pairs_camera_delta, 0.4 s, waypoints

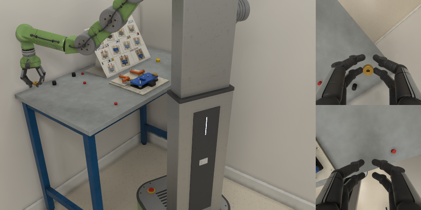R 137 -277 1932, 1 88 48, 84 -27 48, 16, tips 18 -16 147, 18 16 147, -18 16 147, -18 -16 147. L -611 -107 1634, 0 88 48, -99 8 -14, 16, tips 18 18 146, 18 -15 145, -18 -20 146, -18 20 146. Base. Camera 776, -1 -88 -48

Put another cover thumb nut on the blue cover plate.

R: position x=+1 y=+0 z=+0 grip=+1 thumb thumb_x=+0 thumb_y=+0 thumb_z=+0 index index_x=+0 index_y=+0 index_z=+0 middle middle_x=+0 middle_y=+0 middle_z=+0 ring ring_x=+0 ring_y=+0 ring_z=+0 | L: position x=+132 y=-48 z=+70 rotation rx=+0.0 ry=+0.0 rz=+0.0 grip=+1 thumb thumb_x=+0 thumb_y=+0 thumb_z=+0 index index_x=+0 index_y=+0 index_z=+1 middle middle_x=+0 middle_y=+4 middle_z=-1 ring ring_x=+0 ring_y=-4 ring_z=-1 | base forward=+0 left=+0 turn_left=+0.0
